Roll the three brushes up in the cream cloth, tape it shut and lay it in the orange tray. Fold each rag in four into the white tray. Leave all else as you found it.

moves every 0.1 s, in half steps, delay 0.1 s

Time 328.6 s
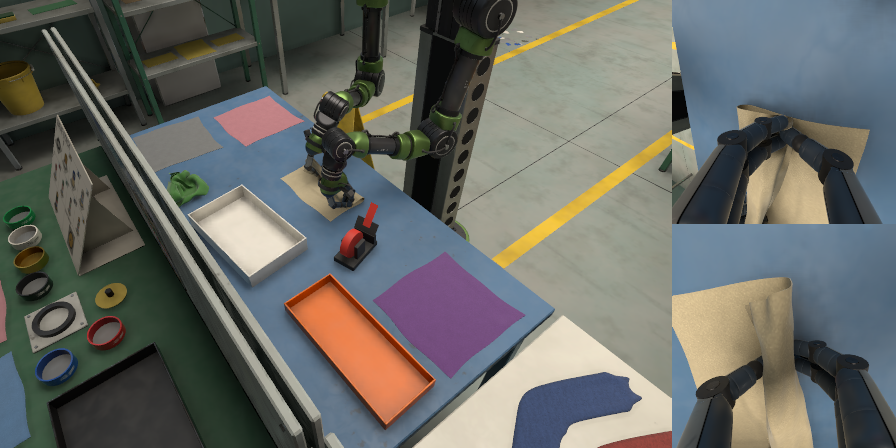C546 R482728537500600500580500560014t500485643i512515645m488517646e529691625 L503727496529593523428538442000t500504646i512496647m488497647e576689528

Rt500505499
hold
hold
Rt500505498m500493498 Lt500485492i500512494m500511494
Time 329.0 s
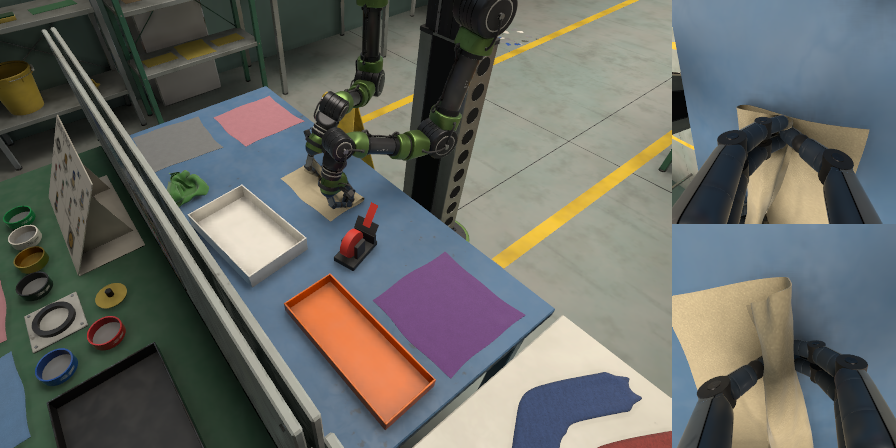C546 R482728538500600500580500560013t500486644i512514645m488517646e529691625 L503727496529593523428538442000t500504646i512496647m488497647e576689528

L500498500t500492496i500507497m500507497
L499496498501498502500t500505499i500495499m500494499
L499496498499498503500t500508500i500494500m500493500
L499492498t500509500i500492500m500491500
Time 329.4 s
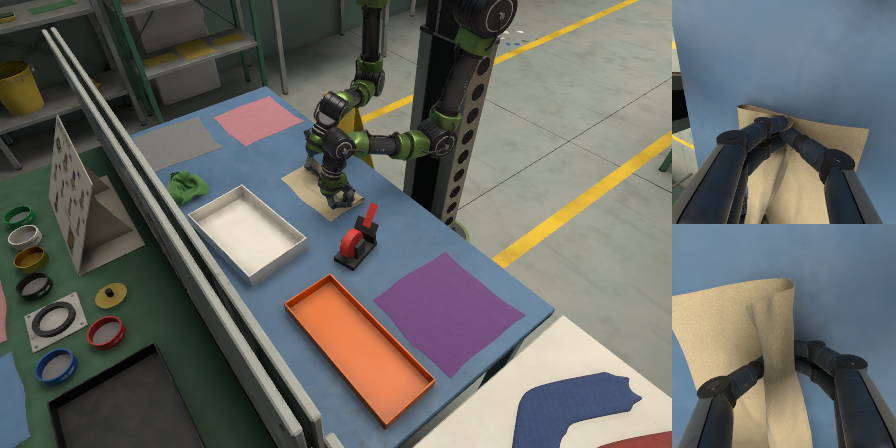C546 R482728538500600500580500560012t500486643i512514645m488517646e529691625 L503727496529593523428538442000t500505646i512495647m488496647e576689527

Ri500496499 L500490500496500505500t500509500i500492500m500491500
L498486501494500506500t500507500i500492500m500492500
Rm500493498 L498482501494500509500i500495500m500495500
L498478501494500509500t500507500i500492500m500492500
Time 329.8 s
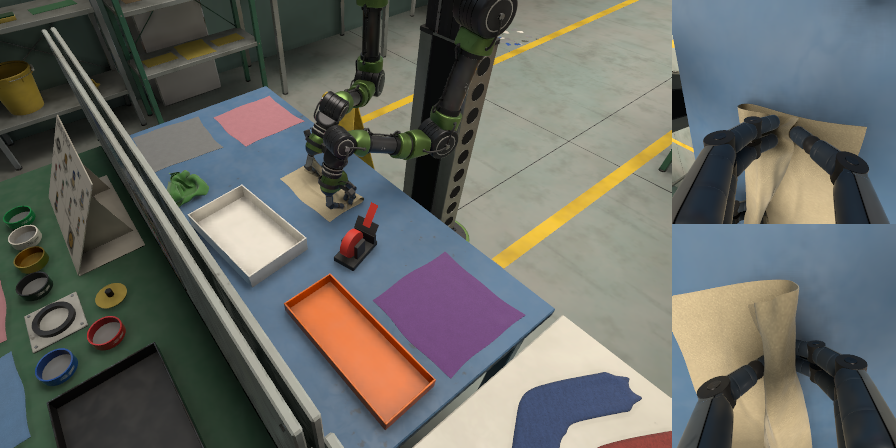C546 R482728538500600500580500560012t500486643i512514645m488516646e529691625 L502725495526594522427534441014t500516645i512485646m488486646e576689528

L499476503492500510500t500503500i500497500m500497500
L499476506492500510500t500508500i500492500m500492500
L501476509491502513500t500503500i500497500m500497500
L503476512491502513500t500508500i500492500m500492500
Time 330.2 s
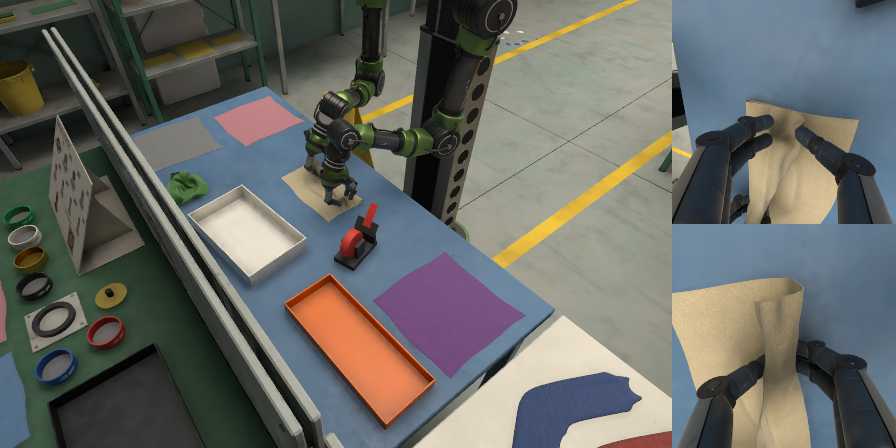C546 R482728537500600500580500560012t500485643i512514645m488515646e529691625 L502721495521596517425527439026t500522645i512479647m488479646e578690529

L504476514491502513500t500502500i500498500m500498500
Rt500506498 L503476517491502513500t500507500i500492500m500492500
L505476518490502514500t500502500i500498500m500498500
L506478520490500511500t500507500i500493500m500493500
